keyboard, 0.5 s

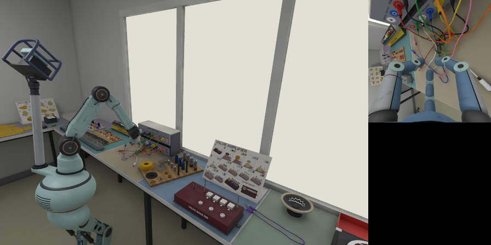R -393 699 1580, -11 66 74, -4 74 -67, 24, tips 0 -20 146, 17 10 146, -17 10 147. Base. Camera 857, 1 31 95, 100 -2 0

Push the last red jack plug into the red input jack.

> a71 f13 w70 i3 q44 l5 x1
